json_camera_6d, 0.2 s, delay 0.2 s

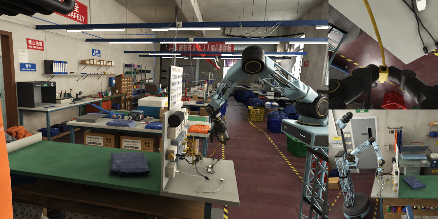R 426 233 1691, 34 88 34, -49 -14 86, 7, tips 0 -16 175, 30 95 176, 0 14 178, -30 94 177. Base. Camera 702, 3 -99 -15
{"arm": {"position": [0.426, 0.233, 1.691], "rotation": [-0.804, 0.455, -0.383, -0.490, -0.144, 0.859], "gripper": 0.007, "thumb": [0.000, -0.016, 0.175], "index": [0.030, 0.095, 0.176], "middle": [0.000, 0.014, 0.178], "ring": [-0.030, 0.094, 0.177]}, "base": [0.000, 0.000, 0.000]}

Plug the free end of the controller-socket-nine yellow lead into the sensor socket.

{"arm": {"position": [0.423, 0.185, 1.758], "rotation": [-0.404, 0.543, -0.736, -0.902, -0.100, 0.421], "gripper": 0.000, "thumb": [0.000, 0.005, 0.165], "index": [0.030, 0.095, 0.176], "middle": [0.000, -0.021, 0.159], "ring": [-0.030, 0.095, 0.176]}, "base": [0.000, 0.000, 0.000]}
